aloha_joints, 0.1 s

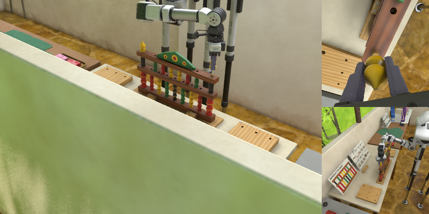R joints -9 111 -83 88 -69 97 -26, 539 444 307, 0 1 -100, -82 -58 0, 29. Torso joints 682. Base. Camera 1877 1232 1139, -64 -52 -57, -63 78 0
[-0.154, 1.936, -1.455, 1.537, -1.204, 1.685, -0.451, 0.26, 0.682, 0.000, 0.000, 0.000]

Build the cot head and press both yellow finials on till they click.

[-0.152, 1.925, -1.465, 1.549, -1.214, 1.672, -0.446, 0.00, 0.682, 0.000, 0.000, 0.000]
